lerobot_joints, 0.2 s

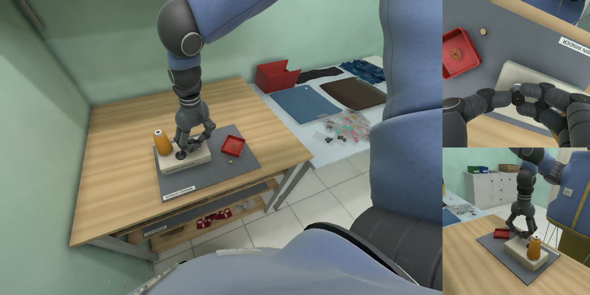R joints 124 22 -114 133 -62 17 81, 527 -26 92, 0 0 -100, -44 90 0, 7, tips 0 -17 158, 15 14 160, -15 11 160. Torso joints 515. Camera 130 -21 545, 61 -14 -78, -23 -97 0
{"j1.pos": 124.5, "j2.pos": 22.4, "j3.pos": -113.7, "j4.pos": 132.6, "j5.pos": -62.1, "j6.pos": 16.7, "j7.pos": 81.4, "grip.pos": 5, "thumb_x.pos": 0.0, "thumb_y.pos": -17.2, "thumb_z.pos": 157.9, "index_x.pos": 15.2, "index_y.pos": 13.9, "index_z.pos": 159.7, "middle_x.pos": -15.2, "middle_y.pos": 10.9, "middle_z.pos": 160.2, "t1.pos": 515.1}

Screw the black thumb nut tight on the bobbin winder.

{"j1.pos": 123.8, "j2.pos": 22.8, "j3.pos": -112.8, "j4.pos": 132.8, "j5.pos": -63.0, "j6.pos": 16.7, "j7.pos": 106.5, "grip.pos": 0, "thumb_x.pos": 0.0, "thumb_y.pos": -14.2, "thumb_z.pos": 156.4, "index_x.pos": 15.2, "index_y.pos": 11.9, "index_z.pos": 158.7, "middle_x.pos": -15.2, "middle_y.pos": 7.0, "middle_z.pos": 158.1, "t1.pos": 514.7}
